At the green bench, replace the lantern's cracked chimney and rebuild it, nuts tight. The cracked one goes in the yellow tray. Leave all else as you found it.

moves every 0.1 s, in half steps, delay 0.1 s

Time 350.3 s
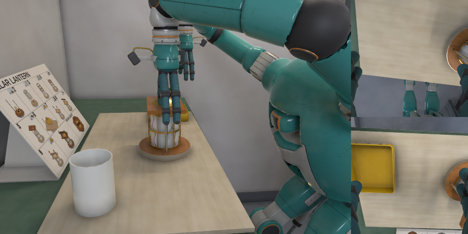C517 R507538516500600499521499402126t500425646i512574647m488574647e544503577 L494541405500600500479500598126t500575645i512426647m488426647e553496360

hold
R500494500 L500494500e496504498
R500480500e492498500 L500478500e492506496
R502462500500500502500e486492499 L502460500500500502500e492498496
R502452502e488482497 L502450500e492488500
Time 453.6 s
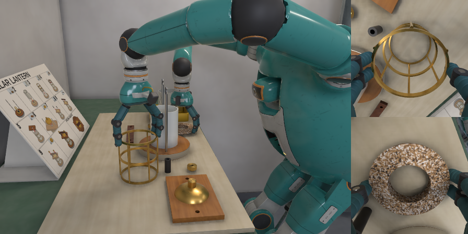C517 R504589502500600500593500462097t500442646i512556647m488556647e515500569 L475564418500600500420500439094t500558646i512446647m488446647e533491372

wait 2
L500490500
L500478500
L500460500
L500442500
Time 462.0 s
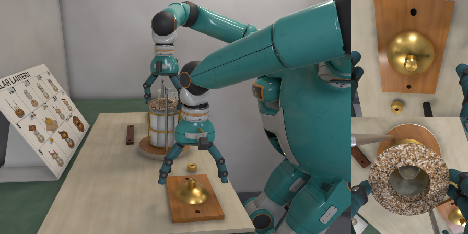C517 R490554459500600500593500462097t500442646i512556647m488555647e508485530 L510582392500600500401500487126t500573646i512428647m488428647e560495344

L500542500
L500524500
L500510500
R500504500
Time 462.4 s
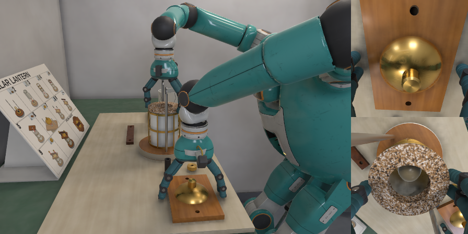C517 R490555459500600500593500462097t500442646i512556647m488555647e508485530 L510590392500600500401500487126t500573646i512428647m488428647e558497345

hold
hold
R500502500t500509501i500492501m500493501 Lt500492500i500509500m500508500
R500500500t500500501i500500501m500500501 Lt500488500i500512500m500512500
Rt500499500i500502500m500502500 Lt500488500i500512500m500512500
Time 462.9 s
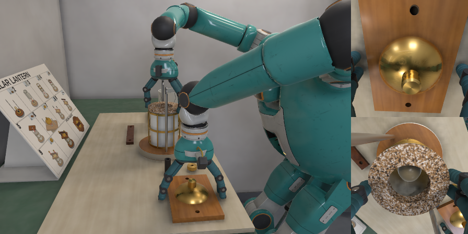C517 R490555459500600500593500462098t500441645i512556647m488556647e508485530 L510590392500600501401500487120t500570646i512432647m488432647e558497345

Rt500498500i500503500m500503500 Lt500491500i500505500m500509500
Rt500497500i500503500m500503500 Lt500501500i500505500m500499500
Rt500493500i500507500m500507500 Lt500498502i500505501m500505501
Rt500492500i500509500m500509500 Lt500490503i500511502m500511502
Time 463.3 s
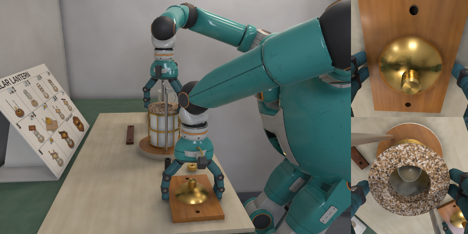C517 R490555459500600500593500462110t500435646i512562647m488562647e508485530 L511590392500600501401500487109t500565646i512439646m488439647e558497345

Lt500482503i500515502m500516502
Lt500482503i500514502
Lt500480502i500516501m500517501
Rm500501500
hold
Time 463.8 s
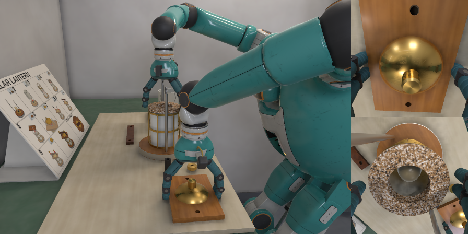C517 R490555459500600500593500462120t500430645i512568647m488568647e508485530 L511590392500600501401500487106t500564646i512440647m488440647e558497345

R500496500t500506500i500497500m500497500 L498500500
R500474500t500513500i500489500m500489500 L498488500
R498450502i500489500m500489500 L498470502
R496438516500494500500t500508500i500489500m500490500 L497440510
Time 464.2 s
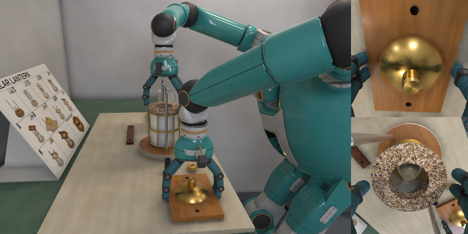C517 R490549459500600500593500462101t500441646i512559647m488559647e509483531 L510587392500600501401500487106t500564646i512440647m488440647e559496344

R494444533500486500500t500505500i500489500m500490500 L495414520
R487472555500478500500t500504500i500489500m500489500 L492400527
R483502570500472500500t500505500i500489500m500489500 L492394531e500458514
R482526580500468500500t500507500i500489500m500489500 L490396531
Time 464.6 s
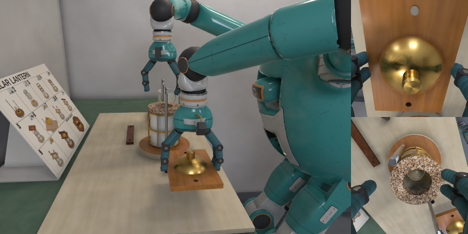C517 R487543469500600500597500477083t500447646i512547647m488547647e511481541 L509567397500600500401500487106t500564646i512441647m488441647e561489346

R481538586500466500500t500508500i500489500m500489500 L490394531
R481546586500466498500t500508500i500488500m500489500 L492396529
R481552582500468498500t500508500i500488500m500488500e514524566 L492396531
R483556570500472500500t500508500i500488500m500488500 L489402539
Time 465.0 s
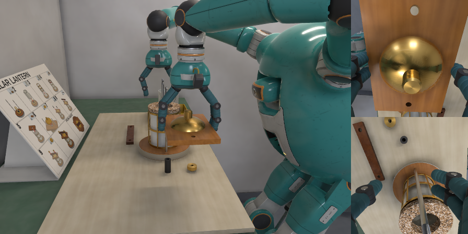C517 R483553488500600500600500502061t500456646i512533647m488534647e513487556 L507545404500600500401500487106t500564646i512441647m488441647e560482349

R486564559500476500500t500510500i500489500m500488500 L483410550
R493578535500486500500t500512500i500494500m500494500 L479438572e455466553
R498586514t500512500i500496500m500495500 L472464591e445466566
R500578502t500512500 L469484601
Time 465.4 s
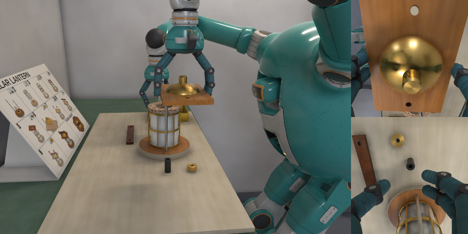C517 R481571496500600500599500513036t500471646i512523647m488524647e513494562 L502530421500600500401500487106t500564646i512441647m488441647e551474360

R500556498t500504499i500495499m500494499 L469494603
R502530500500500500500t500503500i500499500m500499500 L471500603
Rt500502500 L471498603
Ri500501500m500501500 L471498603
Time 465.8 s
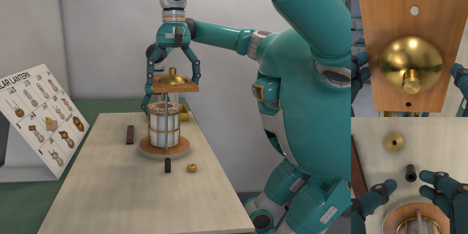C517 R481576496500600500599500513029t500475646i512521647m488521647e512498562 L496530441501600500401500487106t500564646i512441647m488441647e538472378

Rt500502500 L473498599e463494588
L477498586e472496579
L482498562e480500560
L490500531e490502529
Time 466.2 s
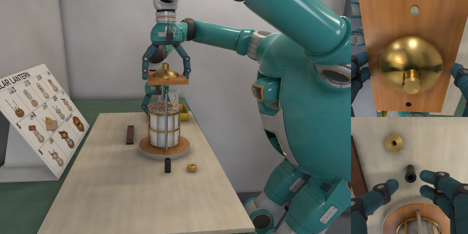C517 R481576496500600500599500513028t500477646i512522647m488522647e512498562 L491530460501600500401500487106t500564646i512441647m488441647e531472395

L497498510e499500506
Le501502496
hold
hold
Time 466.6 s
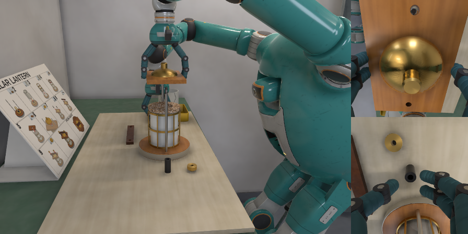C517 R481576496500600500599500513028t500477646i512522647m488522647e512498562 L491530461500600500401500487106t500564646i512441647m488441647e530472396

hold
hold
R500514500 L500504498500502500500
R500530500 L500508498
R500540500 L500512500
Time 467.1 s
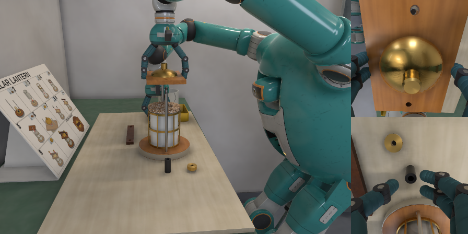C517 R481581496500600500599500513028t500477646i512522647m488522647e511500561 L491531460500600500401500488106t500564646i512441647m488441647e530473396

R498540500 L500512500
R500532500 L502512500
R500520500 L502512500
R500510500 L500506500
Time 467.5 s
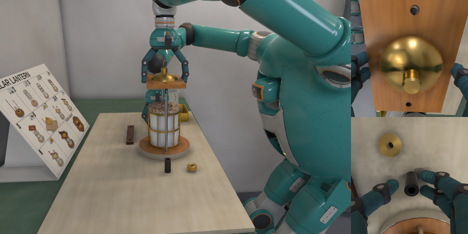C517 R481587496500600500599500513028t500477646i512522647m488522647e510503561 L491534460500600500401500488106t500564646i512441647m488441647e530474395

hold
hold
hold
Rt500505500i500495500m500495500 L500516500
L500536500
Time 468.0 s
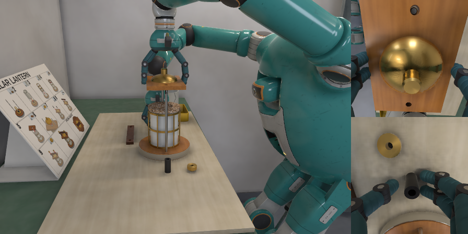C517 R481587496500600500599500513027t500477646i512522647m488521647e510503561 L491535460500600500401500488106t500564646i512441647m488441647e529475395

Rt500505500i500495500m500495500 L500552500
Rt500505500i500495500m500494500 L500554500e492516501
Rt500505500i500495500m500495500 L500552500
Rt500505500i500495500m500494500 L502544500
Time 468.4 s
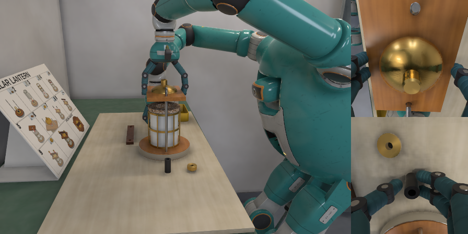C517 R481587496500600500599500513015t500484646i512516647m488515647e510504561 L491546460500600500401500488106t500564646i512441647m488441647e527479395

Rt500505500i500495500m500494500 L500532500
Rt500500499i500499500m500494500 L500520500t500482501i500516501
Rt500507497i500495498m500495498
Rt500513494i500490496m500492496
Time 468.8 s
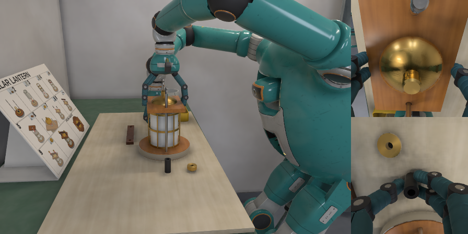C517 R481587496500600500599500513010t500485646i512513647m488511648e510503561 L491552460500600500401500488106t500565646i512441647m488441647e526481395

Rt500514494i500490496
hold
Ri500489496m500492496 L500502500t500485502i500511501m500512501
Rm500491496 Lt500495501i500504501m500504501
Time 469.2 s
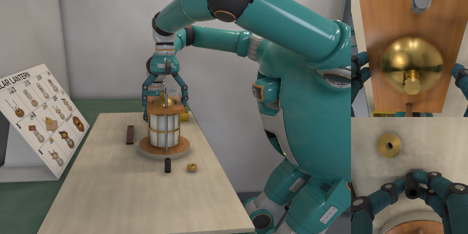C517 R481587496500600500599500513007t500487645i512513647m488510647e510504561 L491552460500600500401500488106t500565645i512441647m488441647e526481395

Rt500513495i500489495 L500500500t500501500i500499500m500499500
Ri500488495 Lt500502500i500498500m500498500
Rm500491496 Lt500503500i500497500m500497500
Lt500504500i500496500m500496500
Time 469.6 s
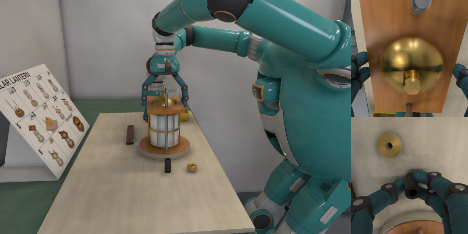C517 R481587496500600500599500513007t500487645i512512647m488510646e510504561 L491552460500600500401500488111t500567645i512439646m488439647e526481395

Rt500514494m500490496 L500498500t500508500i500489500m500489500
Ri500488495 Lt500505500
Ri500487495 Lt500502500i500494500m500494500
R500496500t500515493 L500494500t500492501i500507500m500507500
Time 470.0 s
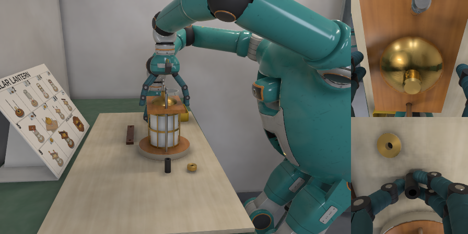C517 R481587496500600500599500513007t500487645i512512647m488510646e510504561 L491552460500600500401500488126t500574645i512428646m488428647e527481395

R500486500m500489495 L500468500t500484500i500513500m500512500
R500470500 L501444494i500512500m500511500
R500442498i500486494e508464503 L503440474t500491500i500511500m500511500
R501416496t500516493 L504454452t500496500i500512500m500511500
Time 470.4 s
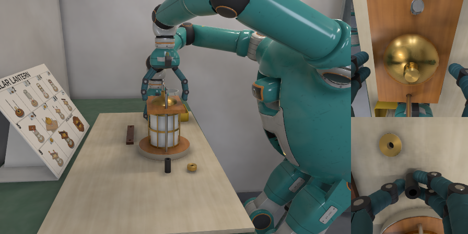C517 R481580496500600500599500513006t500488645i512513647m488510646e511500561 L491543458500600500401500488100t500559645i512442647m488441647e529477393

R501402496 L507482428t500497500i500512500m500511500
R501400496 L509510410t500495500i500512500m500511500
R501398496 L508526402t500493500i500512500m500511500
R501394496 L509532400t500492500i500512500m500511500
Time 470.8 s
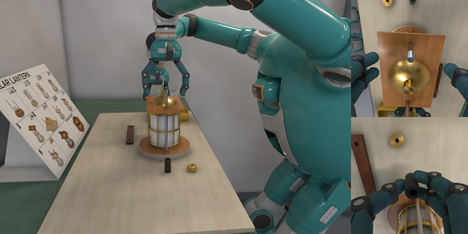C517 R481561496500600500599500513006t500488645i512513647m488510646e514490562 L493542443500600500401500488083t500555646i512455647m488453647e535478378

R500396498 L510536407t500491500i500512500m500512500e537514432
R501398494 L508546418t500491500i500512500m500512500
R505410476e507456475 L505566448t500491500i500512500m500512500
R512420457502500500500 L501586474t500491500i500511500m500512500
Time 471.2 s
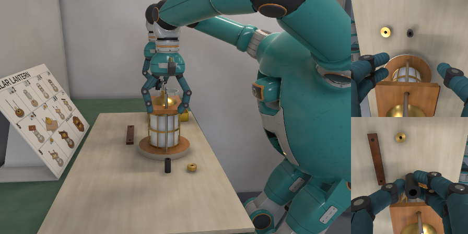C517 R482536493500600499599500513006t500488645i512513647m488510646e516481560 L495553424500600500401500488056t500543646i512471647m488469647e541482365

R516434436 L499598490t500489500i500505500m500506500
R520448424i500485493 L500598498t500488500i500504500m500506500
R519462432 L500584500t500488500
R514472451 L500558500t500498499i500503499m500503499e487518508
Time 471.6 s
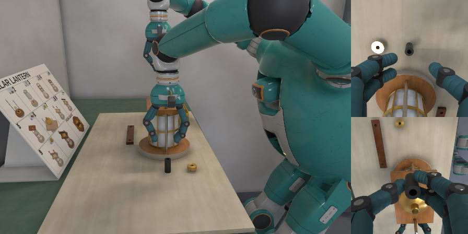C517 R486525480500600500599500513006t500488645i512512647m488510646e515475547 L495571422501600500401501488037t500531646i512477647m488476647e537492365

R509486475 L500530502t500493498i500507498m500507498e493510505
L500508502t500497499i500502499m500502499e498504502
Lt500491498i500505499m500505499
Lt500499501i500497501m500497501
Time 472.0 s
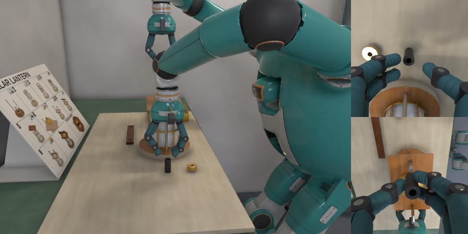C517 R487522475500600500599500513006t500488645i512512646m488510646e515473544 L494577422500600500401500488026t500525644i512481645m488481646e537493365

R498500500 L500500500500498500500t500498500i500501500m500501500
Lt500501501i500496501m500496501
R500508500 L500508500t500500501
R502526502 L498524500
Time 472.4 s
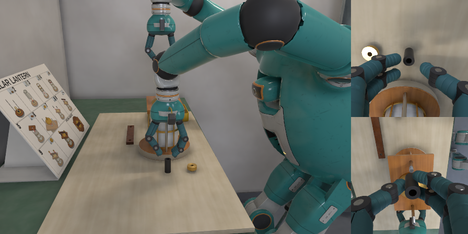C517 R487523475500600500599500513006t500488645i512512646m488510646e515474544 L494578422500600500401500487026t500523645i512479646m488479646e537493365

R500534502 L498536500m500499500
R500530502 L498542500
R500522500 L500536500
R500516500 L502526500
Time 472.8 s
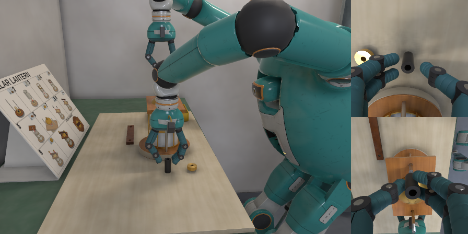C517 R487529476500600500599500513006t500488645i512512646m488510646e513476545 L494585422500600500401500487027t500523646i512478646m488478646e535497366

R500510500 L500514500
hold
L500500500
hold
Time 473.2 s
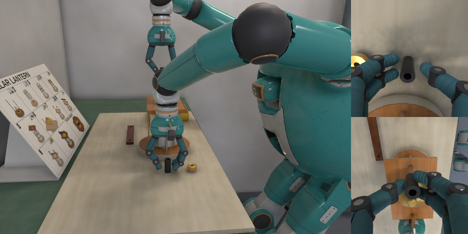C517 R487531476500600500599500513006t500488645i512512646m488510646e513477546 L494588422500600500401500487027t500523646i512478646m488478646e534498366

Lt500499500
R500514500 Lt500495500i500504500m500504500
R500534500 Lt500495500
R500554500 Lt500495500i500505500m500504500
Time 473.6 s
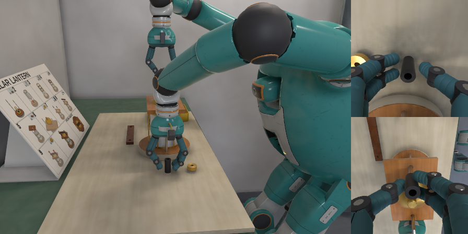C517 R487534476500600500599500513006t500488645i512512646m488510646e513478546 L494588422500600500401500487021t500519646i512481646m488480646e534498366

R502564500 Lt500495500i500505500m500505500
R502556500 Lt500495500i500504500
R500534500 Lt500495500i500505500m500504500
R500514500 Lt500495500i500505500m500505500
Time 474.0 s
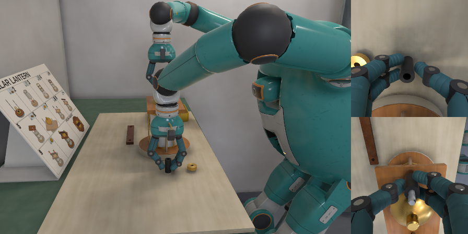C517 R487546476500600500599500513006t500488645i512512646m488510646e511483546 L494587422500600500401500487011t500514646i512486647m488485647e534498366

Lt500499500i500501500
Lt500498499i500501500m500501500
Lt500491496i500506498m500504498
Lt500485493i500511495m500509496
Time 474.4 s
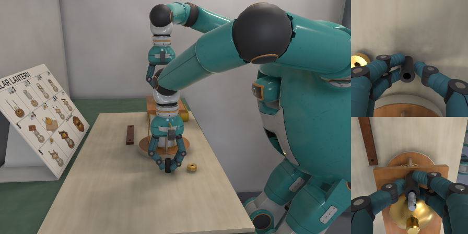C517 R487546476500600500599500513006t500488645i512512646m488510646e511484546 L494587422500600500401500487008t500512645i512486647m488487647e534498366

Lt500487494i500510496
Ri500486494m500490496 Li500511496
Rt500508497i500493497m500495498 L500492500i500510496
R500498500t500499500i500501500m500501500 L500480500
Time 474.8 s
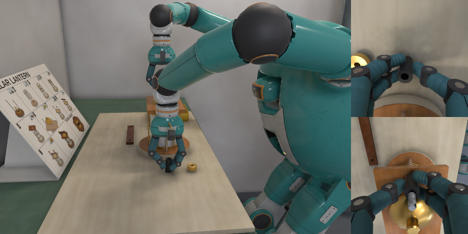C517 R487546476500600500599500513007t500487645i512513646m488510646e511484546 L494586422500600500401500487007t500511645i512487646m488487646e535498366

Rt500498500i500501500m500502500 L500456500
R500498500t500497500i500502500m500503500 L500432500
R500486500t500497500i500503500m500503500 L500414500e517456494
R500464500t500492500i500509500m500510500e508480499 L500406500e518450498
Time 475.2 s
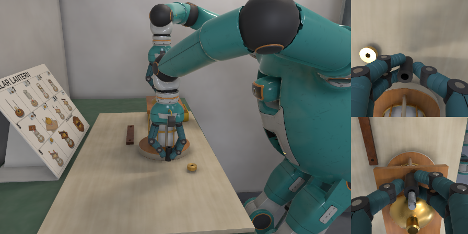C517 R487544476500600500599500513014t500483646i512516647m488514646e511483546 L494571422500600500401500487007t500511645i512487646m488487646e537491365

R500444500t500486500i500515500m500517500e512470498 L500402500
R500428500i500512500m500514500 L500400500
R489440505 L499402504t500488495i500511496m500509496
R470460510 L498396512
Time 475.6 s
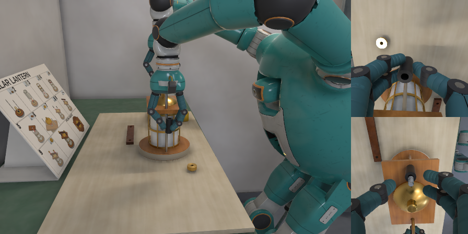C517 R486531476500600500599500513040t500471646i512528647m488528646e513477546 L494552423500600500401500487007t500511645i512487646m488487646e542482365

R447484519 L497400520
R424496529 L496404530m500510497e500458530
R415514532 L494420550e488462545
R415534533500498500500 L491434573e476468561
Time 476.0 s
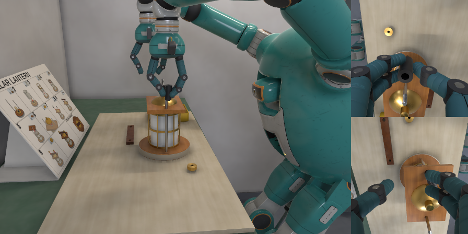C517 R470531482501600500599499513042t500470646i512529647m488529646e512480544 L493530431500600500401500487007t500511645i512487646m488487646e541474371

R424556529 L490452577e474474565
R436572524 L492464565
R456584516 L495478540
R470594510 L498492516
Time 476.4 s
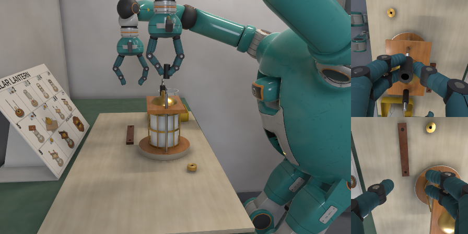C517 R458545487501600500599499514042t500470646i512529647m488529646e508489542 L492523443500600500401500487007t500511645i512487646m488488646e537469383

R483598506 L500498502
R494600501
R500600500
R502600500
